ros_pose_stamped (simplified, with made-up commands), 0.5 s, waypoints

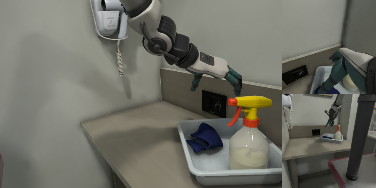R 933 68 195, 45 31 -84, 66 -75 8, 96, tips 16 -12 123, 21 105 125, 4 106 126, -13 107 122. Camera 464 -328 362, 47 84 -29, 86 -51 -8
pose: {position: {x: 0.9326, y: 0.0682, z: 0.1947}, orientation: {x: -0.894, y: -0.349, z: -0.275, w: 0.065}}
gripper: {position: 0.0960}
thumb: {thumb_x: 0.0156, thumb_y: -0.0122, thumb_z: 0.1229}
index: {index_x: 0.0212, index_y: 0.1047, index_z: 0.1246}
middle: {middle_x: 0.0038, middle_y: 0.1059, middle_z: 0.1256}
ring: {ring_x: -0.0126, ring_y: 0.1068, ring_z: 0.1219}

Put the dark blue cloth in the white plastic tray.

finished: true
